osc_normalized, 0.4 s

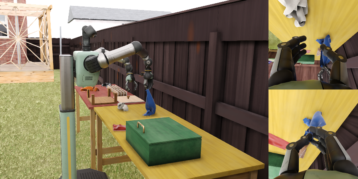R 599 -9 244, 2 1 -100, 89 46 2, 0, tips 0 -11 144, 23 -2 145, 0 6 148, -23 -2 145. L 515 200 196, -2 -50 -87, 100 -5 1, 40, tips 0 29 145, 23 -28 147, 0 -28 146, -23 -27 146. Base. Camera -247 -2083 634, 32 93 -18, 95 -32 1

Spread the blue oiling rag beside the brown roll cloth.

[-0.054, -0.013, 0.241, -0.012, 0.007, 0.001, 1.00, 0.000, 0.000, 0.000, 0.000, 0.000, 0.000, 0.000, 0.000, 0.000, 0.000, 0.000, 0.000, 0.010, 0.003, 0.010, -0.111, 0.020, 0.031, 0.37, 0.000, 0.000, 0.000, 0.000, 0.000, 0.000, 0.000, 0.000, 0.000, 0.000, 0.000, 0.000, 0.000, 0.000, 0.000]
